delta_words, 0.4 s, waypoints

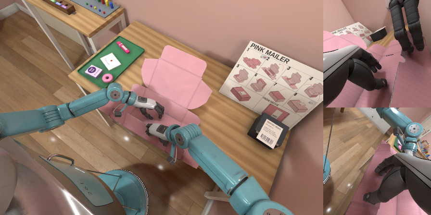R -2 691 200, -2 100 -2, -80 0 60, 64, tips 15 8 125, 21 86 125, 4 87 125. L -14 728 319, 36 90 -25, -93 35 -9, 28, tips 15 -26 124, 21 -69 125, 4 -70 125. Base. Camera 1553, 2 89 45, 100 -2 0

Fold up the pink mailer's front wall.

R right 6 up 7 away 5 tipaway 9 cw 12 tipleft 4 open 32t500480498i500519499m498531497 L left 3 down 9 near 1 tipaway 0 open 17t498517501i500500500m500500500 B500500500
